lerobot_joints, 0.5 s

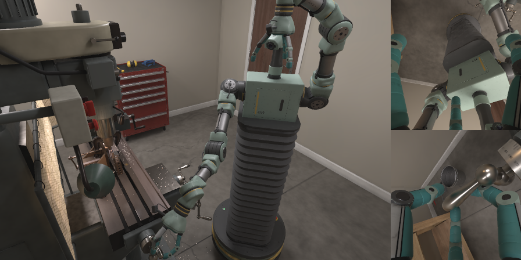R joints 54 3 13 42 137 59 10, 783 -375 952, 64 -37 -67, -58 35 -74, 39, tips 0 -28 146, 24 15 147, -24 13 147. L joints 159 -2 -108 56 -82 149 -89, 313 -37 1545, 0 0 -100, 0 -100 0, 142, tips 0 82 147, 71 -41 147, -71 -41 147. Torso joints 487. Camera 1252 -133 1750, -85 -19 -50, -22 97 0
{"right_j1.pos": 53.6, "right_j2.pos": 2.6, "right_j3.pos": 13.3, "right_j4.pos": 42.2, "right_j5.pos": 137.1, "right_j6.pos": 58.8, "right_j7.pos": 10.0, "right_grip.pos": 28, "right_thumb_x.pos": 0.0, "right_thumb_y.pos": -27.7, "right_thumb_z.pos": 146.4, "right_index_x.pos": 23.8, "right_index_y.pos": 14.9, "right_index_z.pos": 146.7, "right_middle_x.pos": -24.2, "right_middle_y.pos": 13.1, "right_middle_z.pos": 146.7, "left_j1.pos": 158.9, "left_j2.pos": -2.2, "left_j3.pos": -108.2, "left_j4.pos": 56.3, "left_j5.pos": -82.3, "left_j6.pos": 149.0, "left_j7.pos": -89.0, "left_grip.pos": 100, "left_thumb_x.pos": 0.0, "left_thumb_y.pos": 82.0, "left_thumb_z.pos": 146.6, "left_index_x.pos": 71.1, "left_index_y.pos": -41.0, "left_index_z.pos": 146.5, "left_middle_x.pos": -71.1, "left_middle_y.pos": -41.0, "left_middle_z.pos": 146.5, "t1.pos": 487.1}

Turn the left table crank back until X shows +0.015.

{"right_j1.pos": 54.1, "right_j2.pos": 3.1, "right_j3.pos": 13.2, "right_j4.pos": 42.4, "right_j5.pos": 136.8, "right_j6.pos": 58.6, "right_j7.pos": 9.5, "right_grip.pos": 26, "right_thumb_x.pos": 0.0, "right_thumb_y.pos": -27.9, "right_thumb_z.pos": 146.4, "right_index_x.pos": 28.0, "right_index_y.pos": -3.9, "right_index_z.pos": 143.0, "right_middle_x.pos": -21.3, "right_middle_y.pos": 10.9, "right_middle_z.pos": 145.6, "left_j1.pos": 158.9, "left_j2.pos": -2.3, "left_j3.pos": -108.1, "left_j4.pos": 56.4, "left_j5.pos": -82.3, "left_j6.pos": 149.0, "left_j7.pos": -88.8, "left_grip.pos": 100, "left_thumb_x.pos": 0.0, "left_thumb_y.pos": 82.0, "left_thumb_z.pos": 146.6, "left_index_x.pos": 71.1, "left_index_y.pos": -41.0, "left_index_z.pos": 146.5, "left_middle_x.pos": -71.1, "left_middle_y.pos": -41.0, "left_middle_z.pos": 146.5, "t1.pos": 487.3}
